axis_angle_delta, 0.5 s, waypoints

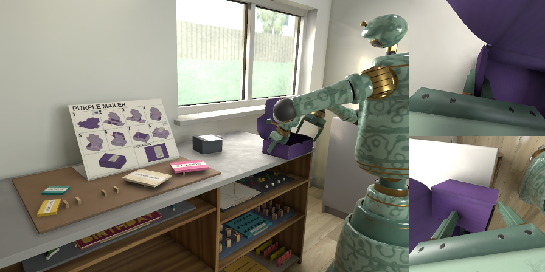R 431 -93 88, 33 20 -92, -91 -22 -37, 90. L 529 114 28, 48 -5 -88, -10 -99 0, 9. Base. Camera -157 1382 440, 66 -72 -23, -74 -68 1

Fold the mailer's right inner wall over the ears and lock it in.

right position: 0.6 0.3 -1.1; rotation: -0.58 0.81 -0.11 12.4; gripper: 9.0
left position: 0.0 -0.1 -0.5; rotation: -0.30 0.12 -0.95 0.5; gripper: 0.0
base: 0.0 0.0 0.0
